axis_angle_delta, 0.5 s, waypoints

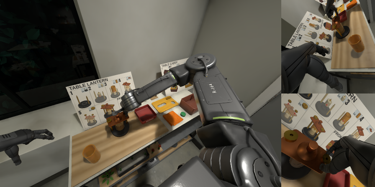R 487 -136 137, -1 1 -100, 100 -6 -1, 18, tips 13 19 105, 13 61 106, 5 37 61, -8 34 54, -18 33 48. L 439 235 206, 0 0 -100, -53 85 0, 81, tips 13 11 103, 20 -89 104, 5 -90 105, -9 -34 55, -18 -33 50. Base. Camera 128 -41 591, 67 -37 -64, -49 -87 0

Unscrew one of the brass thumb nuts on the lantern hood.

right position: 0.0 0.1 0.1; rotation: -0.01 -0.01 -1.00 65.9; gripper: 1.8; thumb: 0.0 0.0 0.0; index: 0.0 0.0 0.0; middle: 0.0 0.0 0.1; ring: 0.0 0.0 0.2; little: 0.0 -0.1 0.2
left position: 0.0 0.1 0.0; rotation: -0.99 -0.02 -0.10 0.1; thumb: 0.0 0.0 0.0; middle: 0.0 0.0 0.0; ring: 0.0 0.0 0.0; little: 0.0 0.0 0.0
base: 0.0 0.0 0.0
